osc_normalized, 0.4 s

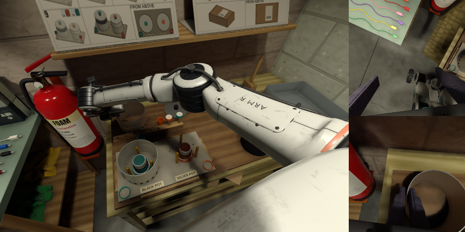R 675 4 848, 56 -13 -82, -23 -97 0, 10. L 350 360 1158, 0 0 -100, 42 -91 0, 128. Base. Head -26 47. Camera 142 -35 1329, 61 -30 -73, -44 -90 0

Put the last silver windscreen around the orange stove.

[0.000, 0.000, 0.037, 0.000, 0.000, 0.000, 0.98, 0.000, 0.000, 0.000, 0.000, 0.000, 0.000, -1.00, 0.000, 0.000, 0.000, 0.000, 0.000]
